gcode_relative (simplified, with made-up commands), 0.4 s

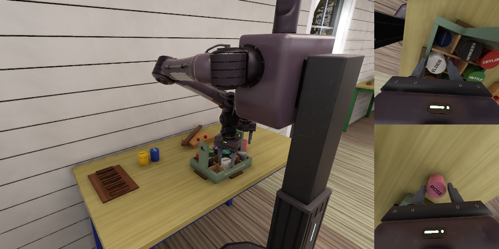R 321 -214 55, 0 0 -100, -70 -71 0, 56. L 219 31 66, 0 0 -100, 97 26 0, 53. Base. Camera -340 669 575, 75 -55 -37, -60 -80 0

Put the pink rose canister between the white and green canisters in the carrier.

T1 G91 G1 X0.4 Y0.7 Z2.0 A0.0 B0.0 C0.0 S41.4
T2 G91 G1 X-0.1 Y-0.2 Z2.3
